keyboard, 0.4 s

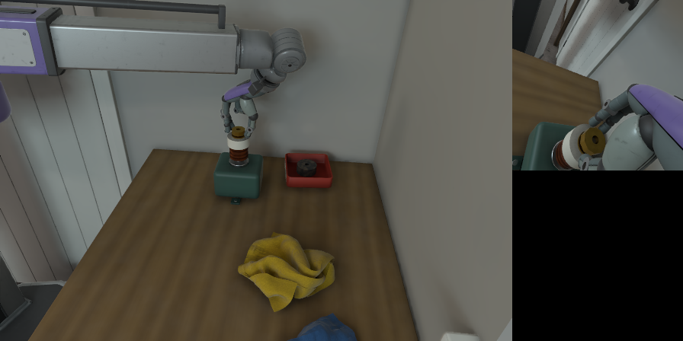R -38 422 782, 0 100 -1, -82 0 57, 36, tips 15 22 122, 24 74 123, 6 73 123, -8 31 78, -18 32 70. Camera 1353, 1 57 82, 100 -1 0

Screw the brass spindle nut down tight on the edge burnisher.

> e11 x25 thumb 0 6 0 index 0 -12 -1 middle 0 -7 0
